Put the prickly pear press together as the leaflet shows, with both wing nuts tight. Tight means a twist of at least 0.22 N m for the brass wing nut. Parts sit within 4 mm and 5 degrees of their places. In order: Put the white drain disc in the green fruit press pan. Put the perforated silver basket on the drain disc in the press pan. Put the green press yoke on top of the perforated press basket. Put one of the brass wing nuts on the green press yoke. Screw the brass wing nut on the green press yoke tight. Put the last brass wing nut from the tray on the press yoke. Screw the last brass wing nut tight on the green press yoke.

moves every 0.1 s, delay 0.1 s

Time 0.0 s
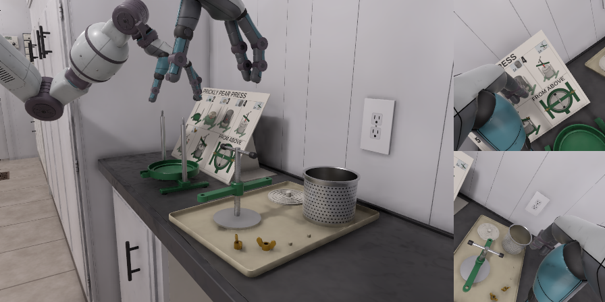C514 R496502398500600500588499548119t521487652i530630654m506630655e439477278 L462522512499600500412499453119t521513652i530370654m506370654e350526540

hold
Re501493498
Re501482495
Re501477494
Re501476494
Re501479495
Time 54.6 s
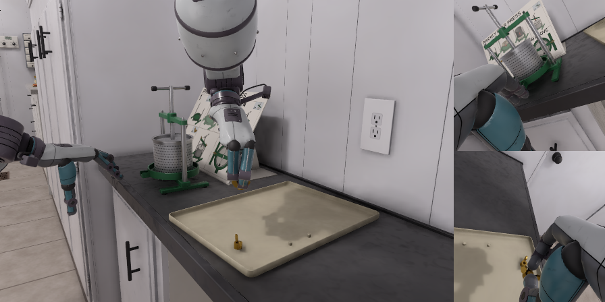C514 R507559420500600500516500401001t524542633i527572636m509556579e485441358 L418577455522593530444537426119t521514652i530370654m506370654e297559483

R478476538500470500500e499477520
R478476539500470500500e499478519
R478477538500471501500e498479518
R478477538501471501500e497478517
R479474538501470500500e496476515
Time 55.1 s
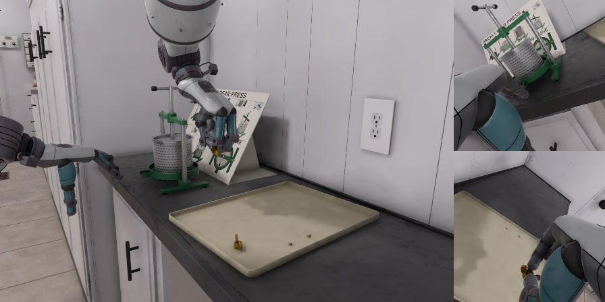C514 R494546441500600499567500426001t524542633i527572636m509556579e485429368 L417577455522593530444537426119t521514652i530370654m506370654e297559483

R478477537500470500500
R478476538501470500500
R478477538501470501500
R479478538501471501500
R479482537501471501500e495484510
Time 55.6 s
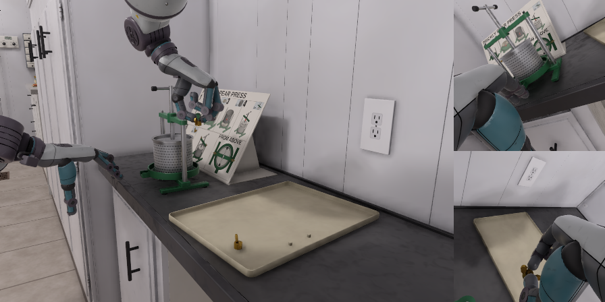C514 R482533462500600500597500474001t524542633i527572636m509556579e482417376 L418577455522593530444537426119t521514652i530370654m506370654e297559483

R480488534501473501500e496488509
R484496528501478500500e498496508
R489502522501483500500e499499507
R494507513501490501500e501504503
R497508505501495501500e502506499
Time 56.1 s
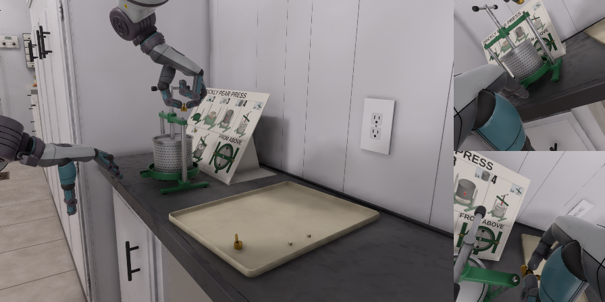C514 R472527479500600499598500520001t524542633i527572636m509556579e480412382 L418577455522593530444537426119t521514652i530370654m506370654e297559483

R500505501e501504499
hold
R500501500
hold
hold
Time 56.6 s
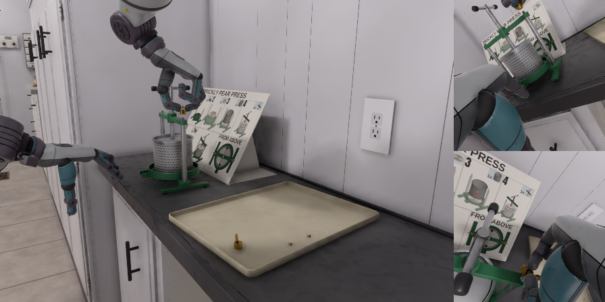C514 R471530480499600500597501524001t524542633i527572636m509556579e481413383 L418577455522593530444537426119t521514652i530370654m506370654e297559483

R500501500501500499500
R500503500501500498500
R500504499500500497500
R499504500500500498500
R499504500
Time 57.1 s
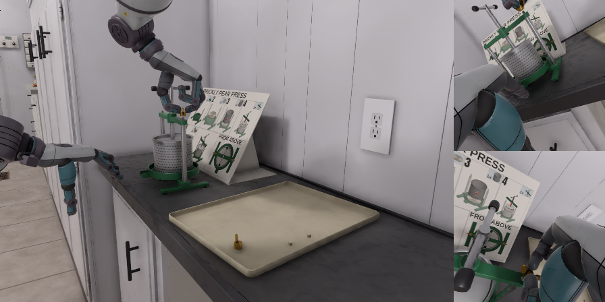C514 R472531480503600501597497524001t524542633i527572636m509556579e481414384 L418577455522593530444537426119t521514652i530370654m506370654e297559483

R500504500
R501503500
R500503500t500505498i501495497
R500500500
hold
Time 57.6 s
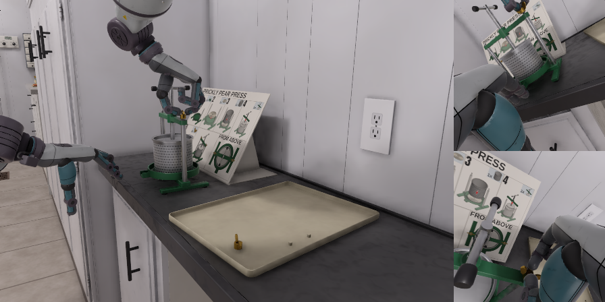C514 R471532480503600501597497524001t524543633i527572636m509556579e481415384 L417577455522593530444537426119t521514652i530370654m506370654e297559483

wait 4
Rt500503499i500497498
R500499500t500501500i500499500
R500498500t500499500i500501500
R500498500
R499497500t500498500i500502500
R497497500t500497500i499504500m500499504
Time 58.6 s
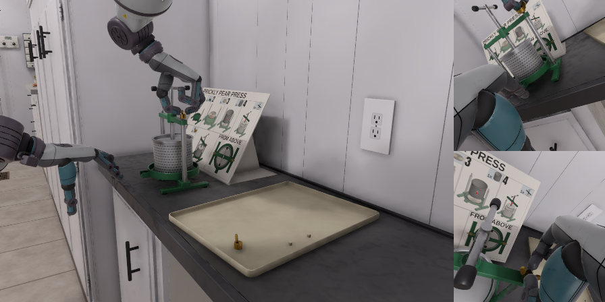C514 R471531480503600501597497524002t524542633i527573636m509556579e481415384 L418577455522593530444537426119t521514652i530370654m506370654e297559483

R496497500t500494500i499507500m500498508
R496498500t500490502i499509500m500498509
R497498500t500489502i499510500m500500509
R497497500500500501500t501489501i499511499
R497497500t500489503i499511502m500500504
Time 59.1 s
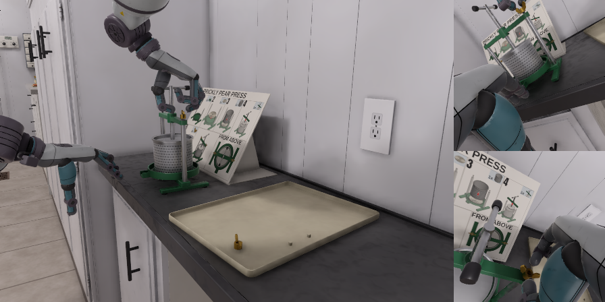C514 R470530480503600501597497524016t524532635i526583636m509554588e481414384 L418577455522593530444537426119t521514652i530370654m506370654e297559483

R497497499t497489508i498510507m500500502
R497498499t496490513i497509512
R497497500499500501500t498491514i497510516
R497497500t501495509
R497497500t502498505
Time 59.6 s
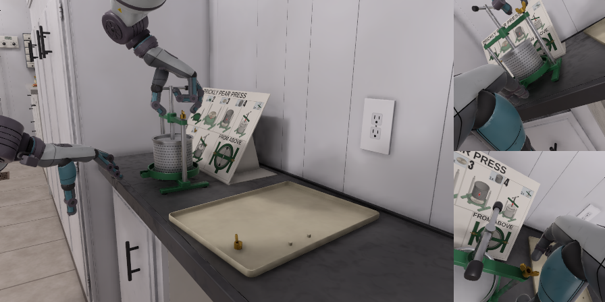C514 R468528480501600501597499524042t521515648i522601649m509554592e481413384 L418577455522593530444537426119t521514652i530370654m506370654e297559483

R496499500i500500501
R496499500t500499501
R497500500500500501500t500498500
R497500500t499498500
R497500500
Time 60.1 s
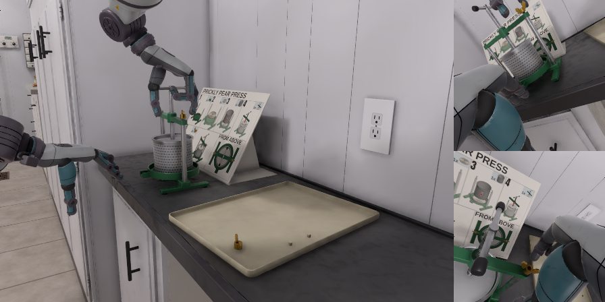C514 R466528480501600500597499524046t522512653i521604654m509554593e480412384 L418577455522593530444537426119t521514652i530370654m506370654e297559483

R496500498t499500500
R495500489
R492500480
R484500483
R477501493
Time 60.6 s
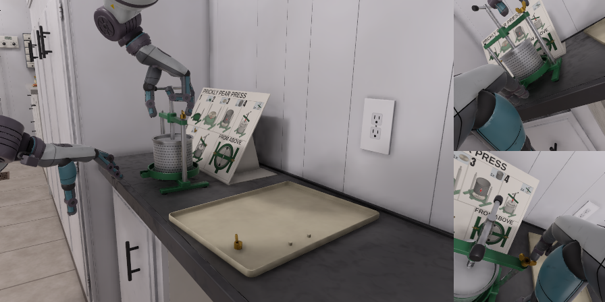C514 R463528475500600500597500524047t521511653i521604654m509554593e481412381 L418577455522593530444537426119t521514652i530370654m506370654e297559483

R477501508e497499521
R484501520i501496500
R497500526
R510500524i502496501
R521500512
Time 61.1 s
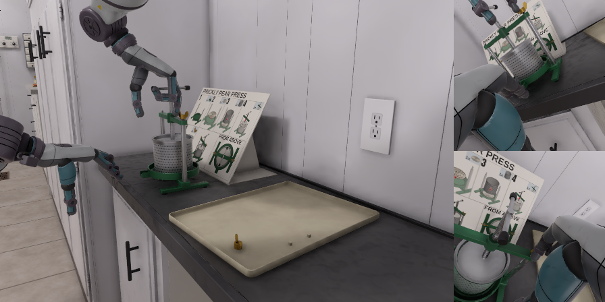C514 R455528480500600500597500524046t521512653i521603654m509554593e479413389 L417577455522593530444537426119t521514652i530370654m506370654e297559483

R525501498i500502500
R520501485i500504500
R510501477i499506500
R496500476i498506500e501496483
R483500481e500495493
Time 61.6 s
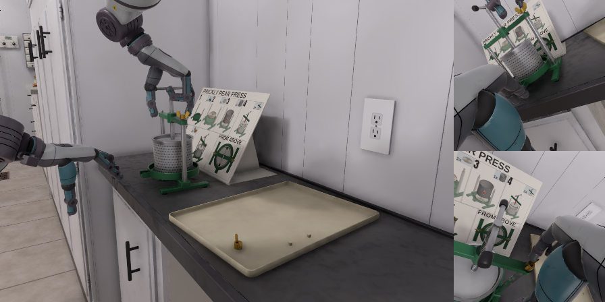C514 R464528478500600500597500524047t521512653i523604655m509554593e481413383 L418577455522593530444537426119t521514652i530370654m506370654e297559483

R477500495
R477502508
R485501520i500496500
R497500525i501494500
R511500522i502495500
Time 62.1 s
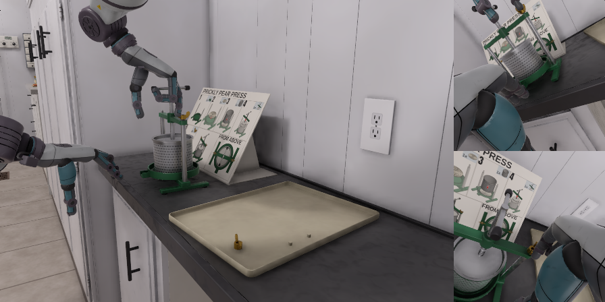C514 R455528477500600500597499524049t521512653i520608654m509554593e480413387 L418577455522593530444537426119t521514652i530370654m506370654e297559483

R521500513
R524501498i501501500
R521500484i500503500
R509500476i500505500e502495477
R495501475i499505500
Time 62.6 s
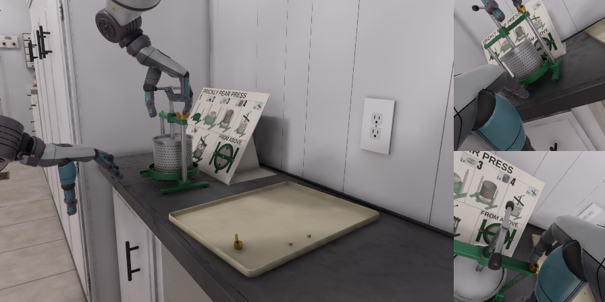C514 R464528481500600500597500524045t521512653i523600655m509554593e480414385 L417577455522593530444537426119t521514652i530370654m506370654e297559483

R482500484i499502500
R475501495i498499500
R478500511
R486501522i500496500
R500500525i501495500
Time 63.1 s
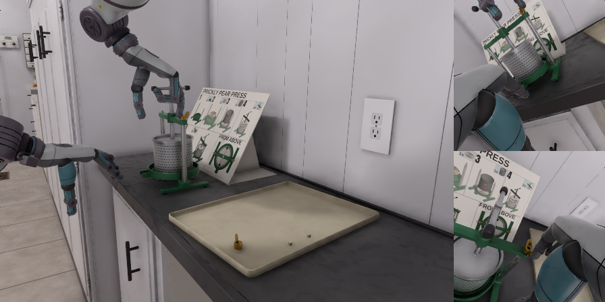C514 R456528475500600501597499524049t521512653i520608654m509554593e480413385 L418577455522593530444537426119t521514652i530370654m506370654e297559483

R513500521i501495500
R522500509i501499500
R525500496e502496485
R519500484i501504501
R508500476i500506501
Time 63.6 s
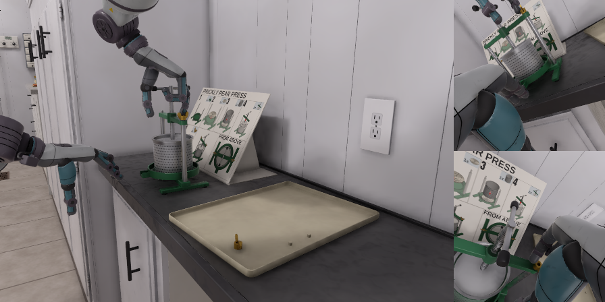C514 R462528482500600500597500524044t521512653i522598654m509554593e480414388 L417577455522593530444537426119t521514652i530370654m506370654e297559483

R493501476i499506500
R481501483
R476501497i499499500
R478500512i499496500
R488500522i499495500e496500526
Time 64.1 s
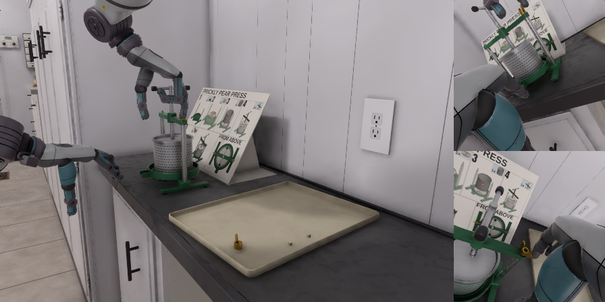C514 R458529474500600501597500524050t521512653i521609654m509554593e481414382 L418577455522593530444537426119t521514652i530370654m506370654e297559483

R500500526i501494500e496499522
R513500520i501495500
R522501510i501497500
R524501494i501501500
R519500482i501504500
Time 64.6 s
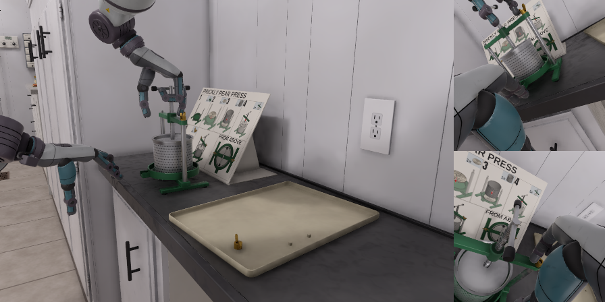C514 R458529483500600500597500524045t521512653i521600654m509554593e480414390 L417577455522593530444537426119t521514652i530370654m506370654e297559483

R506500476i500506500
R494501475i498506500
R487501484i498502500
R487500494
R497500499e499497502
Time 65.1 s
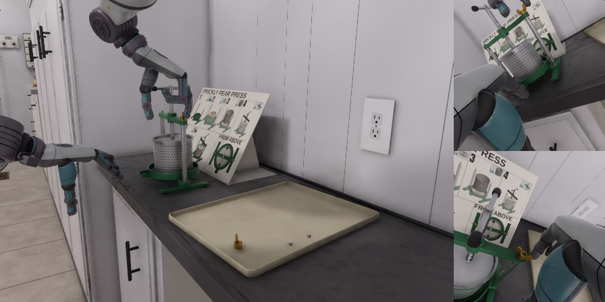C514 R462529473500600501597500524049t521512653i521608654m509554593e481414380 L418577455522593530444537426119t521514652i530370654m506370654e297559483

R508501500i500496501
R509500499i500495501
Ri500498500
hold
hold
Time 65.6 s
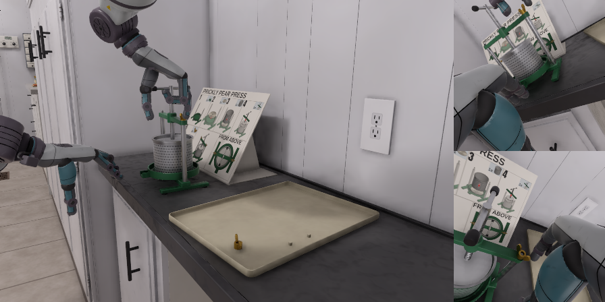C514 R463529473500600500597500524047t521512653i521604655m509554593e481413379 L418577455522593530444537426119t521514652i530370654m506370654e297559483

R503500505499505501500t500501499i500499498
R507500509499510501500t501504494i501496492
R509500510500512500500t502508486i502493487
R509500509500512500500t503510482i503492484
R509500507500512500500t502508486i503491488
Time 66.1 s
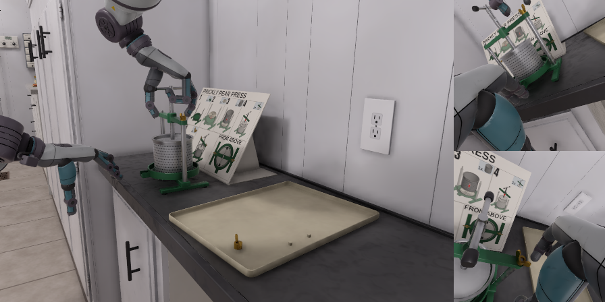C514 R465529476499600500599501512039t523517647i522598647m509554593e481414384 L418577455522593530444537426119t521514652i530370654m506370654e297559483

R510500506500512500500t501508493i502491494
R510500505500512500500t499509498i501490499
R510500505500512500500t499509499i501490500
R506502504499511499500t500506500i501495500e498502514
R502504504499511499500t501504500i501495500e498503515
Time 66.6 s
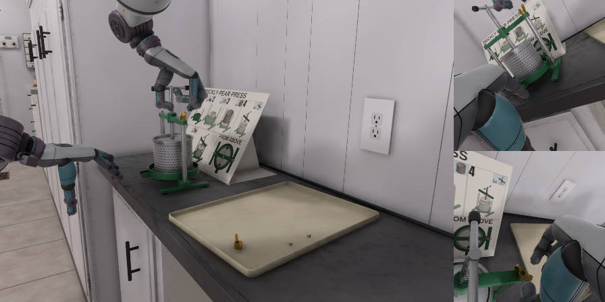C514 R470529479498600500599502489017t524531633i526583636m509554593e481417389 L418577455522593530444537426119t521514652i530370654m506370654e297559483

R500504503500512500500t500506500i500496500e498506514
R500504501500512500500t500496499i500498499
R500504500500512500500t500500498i501494498m500500498
R499504500500512500500t500499500i500499500m500500501
R499504500499512500500t500503501m500500501
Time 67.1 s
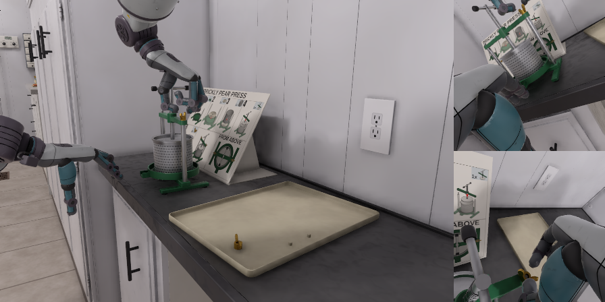C514 R471531480499600500594501467011t524534633i526577635m509554592e480420396 L418577455522593530444537426119t521514652i530370654m506370654e297559483

R500504500499512500500t500504501
R500505501500511500500t500501500i500499500
R499505500500511499500t501504498i501495498m500500497
R499504500499512500500t500502500i500501500m499500500
R500502501499511500500i500502500m500500501
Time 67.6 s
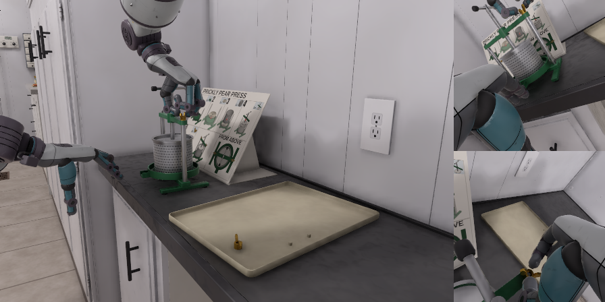C514 R471533480499600500585501447006t524538633i527575635m509554592e479425400 L418577455522593530444537426119t521514652i530370654m506370654e297559483

R500502501500507500500
hold
hold
hold
R499501499500507500500t500503500i500497501
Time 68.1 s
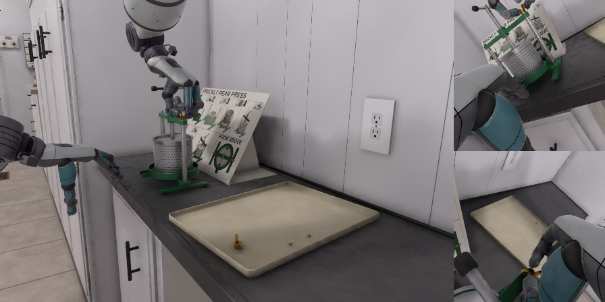C514 R471534480499600500578501438006t524539633i527577635m509554593e479427402 L418577455522593530444537426119t521514652i530370654m506370654e297559483

R499502499500515499500t500505500i500496501
R500502499500518500500i500495500
R500500500500518500500t500499500i501495500
R500500500499519500500t500500499i500498499m500500499
R500501500499519500500t501505497i501495497m500500497
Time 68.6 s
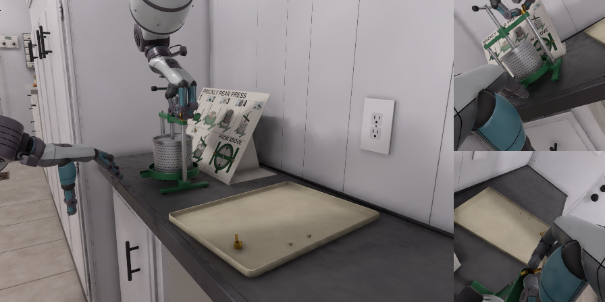C514 R470534480500600500558501418002t524541634i527573636m509554593e479430405 L417577455522593530444537426119t521514652i530370654m506370654e297559483

R500501501500518500500t502510495i501493495m500499496e499507505
R499500501500518500500i502492496m500500496
R500500501500518501500t503511496i502491496m500500496
R500500501500518501500t502509497i501493497m500500496
R500500501500518500500t503508497m500500496
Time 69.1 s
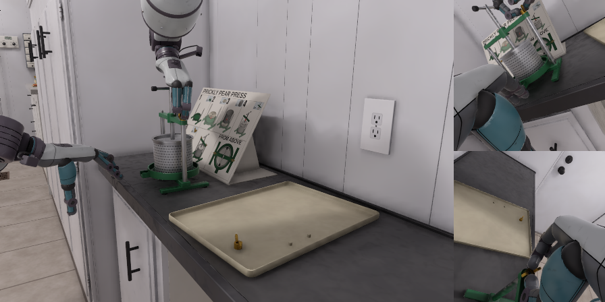C514 R470535480499600500526501403001t523542633i528572636m509554587e478435407 L418577455522593530444537426119t521514652i530370654m506370654e297559483

R500500501499518500500t503509496m500500496
R500500500500518500500i501491495m500500496
R500500500500519500500t504510496i502491495m500500496
R500500500500519500500m500500497e501505498
R499500501500518501500m500501497
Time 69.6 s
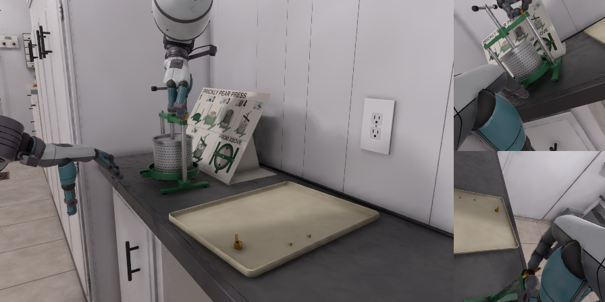C514 R470534481500600500491500400001t521542633i527572636m509554581e478439407 L418577455522593530444537426119t521514652i530370654m506370654e297559483

R500500501500518501500
R500501501500518500500e500498499
R499501500500514500500e499492501
R499500500500509500500
R499500501500507501500e500496500
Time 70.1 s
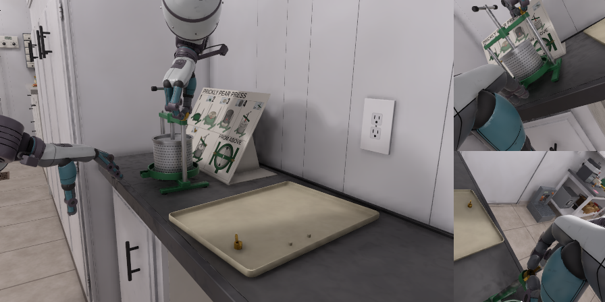C514 R470534481500600500463500407002t520542633i528573636m509555579e479439407 L418577455522593530444537426119t521514652i530370654m506370654e297559483

R499500501500506500500
R499500501500506500500
R499500501500507500500
R499500501501507500500t505508497i500492496m500501500
R499500501501506500500t505505498i500495497m500500501
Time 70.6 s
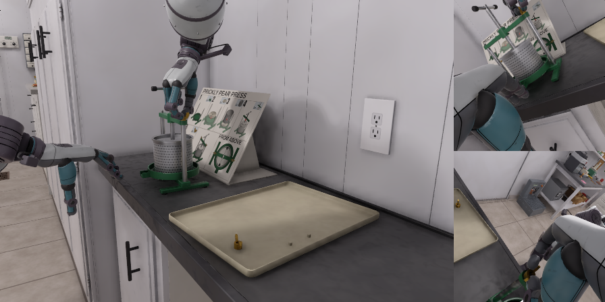C514 R470534481500600500452499412002t519542633i528573636m509555579e479438407 L418577455522593530444537426119t521514652i530370654m506370654e297559483

R499500501500506500500t506503499i500496498m500500504
R499500501500507500500t506504499m500499505
R499500502500507501500
R499500502500507501500m500499504
R499500502500507500500
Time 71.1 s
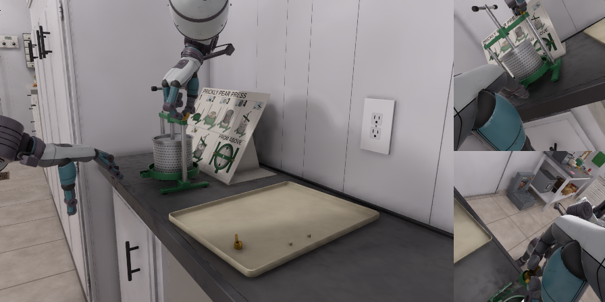C514 R470534481499600500443499418002t518541633i528573636m509555584e479439405 L418577455522593530444537426119t521514652i530370654m506370654e297559483

R499500502500507500500
R499500502501507500500
R499500502501507500500
R499500502500506500500
R499500502500506500500
